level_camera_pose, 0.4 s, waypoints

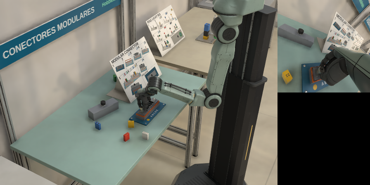R 18 1252 1750, -1 100 1, -32 -1 95, 6, tips 15 43 147, 32 74 150, 8 62 145, -13 51 68. Base. Camera 1335, 0 55 84, 100 1 0
R504813688499600501468499595006t500500500i500500500m500500500r500500500 B500500500

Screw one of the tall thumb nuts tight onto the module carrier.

R503813687500600501468499595000t503505499i499497499m500501500r500499500
